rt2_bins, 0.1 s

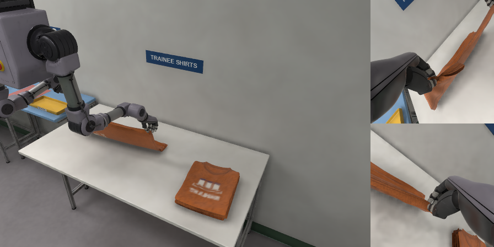R 481 -268 1014, 2 0 -100, 100 0 2, 0, tips 16 44 122, 22 59 125, 5 59 125, -11 54 121, -30 55 109. L 399 227 1102, 2 -1 -100, -94 35 -3, 0, tips 17 -48 121, 21 -59 126, 5 -58 125, -11 -53 121, -30 -54 109. Base. Camera -598 -1054 1900, 76 38 -53, 46 -89 2

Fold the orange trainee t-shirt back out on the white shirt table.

0 128 128 128 128 128 128 255 128 128 128 128 128 128 128 128 128 128 128 128 128 128 128 128 128 128 128 128 128 255 128 128 128 128 128 128 128 128 128 128 128 128 128 128 128 128 128 128
